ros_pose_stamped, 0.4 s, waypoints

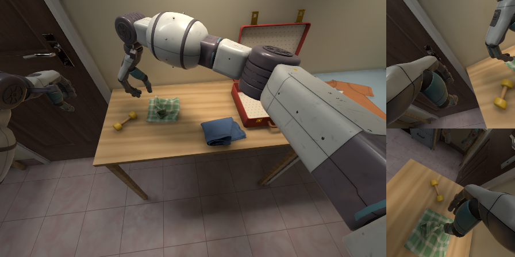R 782 157 125, -4 -36 -93, 10 92 -37, 38, tips 22 29 153, 30 88 154, 6 87 154. L 686 404 185, 20 4 -98, -96 -18 -21, 41, tips 22 -27 153, 29 -88 155, 6 -88 155. Base. Head -6 54. Camera 210 -8 600, 59 -6 -81, -10 -99 0
right_pose: {position: {x: 0.7815, y: 0.1571, z: 0.1252}, orientation: {x: -0.055, y: -0.981, z: 0.186, w: 0.008}}
right_gripper: {position: 0.0383}
right_thumb: {thumb_x: 0.0215, thumb_y: 0.0288, thumb_z: 0.1530}
right_index: {index_x: 0.0297, index_y: 0.0878, index_z: 0.1541}
right_middle: {middle_x: 0.0058, middle_y: 0.0872, middle_z: 0.1542}
left_pose: {position: {x: 0.6856, y: 0.4045, z: 0.1848}, orientation: {x: -0.765, y: 0.636, z: -0.066, w: 0.079}}
left_gripper: {position: 0.0406}
left_thumb: {thumb_x: 0.0216, thumb_y: -0.0272, thumb_z: 0.1534}
left_index: {index_x: 0.0295, index_y: -0.0883, index_z: 0.1549}
left_middle: {middle_x: 0.0056, middle_y: -0.0881, middle_z: 0.1550}
base: {forward: 0.0000, left: 0.0000, turn_left: 0.000}
head: {pan: -0.104, tilt: 0.942}

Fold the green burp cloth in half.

right_pose: {position: {x: 0.7558, y: 0.0942, z: 0.0970}, orientation: {x: -0.078, y: -0.996, z: -0.045, w: -0.003}}
right_gripper: {position: 0.0379}
right_thumb: {thumb_x: 0.0215, thumb_y: 0.0291, thumb_z: 0.1530}
right_index: {index_x: 0.0297, index_y: 0.0879, index_z: 0.1551}
right_middle: {middle_x: 0.0057, middle_y: 0.0871, middle_z: 0.1543}
left_pose: {position: {x: 0.6854, y: 0.4045, z: 0.1845}, orientation: {x: -0.765, y: 0.636, z: -0.066, w: 0.080}}
left_gripper: {position: 0.0410}
left_thumb: {thumb_x: 0.0216, thumb_y: -0.0273, thumb_z: 0.1534}
left_index: {index_x: 0.0298, index_y: -0.0888, index_z: 0.1547}
left_middle: {middle_x: 0.0055, middle_y: -0.0882, middle_z: 0.1549}
base: {forward: 0.0000, left: 0.0002, turn_left: 0.000}
